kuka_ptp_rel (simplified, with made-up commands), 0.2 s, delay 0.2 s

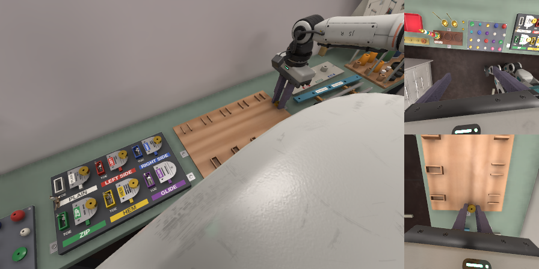R joints 62 92 -81 84 -87 71 -80, 334 -617 15, 0 0 -100, 94 -33 0, 24. L joints -1 120 14 105 122 -94 20, 357 421 304, 0 0 -100, 0 -100 0, 128. Torso joints 359. Base. Head -42 52. Camera 126 -50 510, 46 -41 -79, -67 -74 0

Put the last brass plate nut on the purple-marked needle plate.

R: PTP_REL {A1 0.51, A2 0.47, A3 0.83, A4 0.57, A5 -0.16, A6 1.32, A7 -0.05}
R: GRIP(19.0)
L: PTP_REL {A1 0.06, A2 -0.05, A3 -0.04, A4 0.01, A5 -0.03, A6 -0.02, A7 -0.01}
